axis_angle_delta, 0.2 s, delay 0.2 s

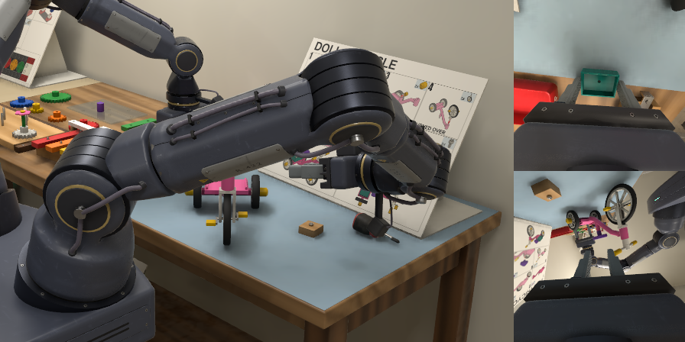R 463 -214 140, -5 96 -26, -99 -1 17, 30. L 551 170 24, 0 0 -100, -100 -4 0, 67. Base. Camera -520 -1000 618, 69 63 -36, 68 -73 3

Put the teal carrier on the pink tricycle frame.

right position: 0.0 0.0 0.0
left position: 0.1 0.0 0.7; rotation: -0.25 -0.95 -0.18 0.1; gripper: 5.4
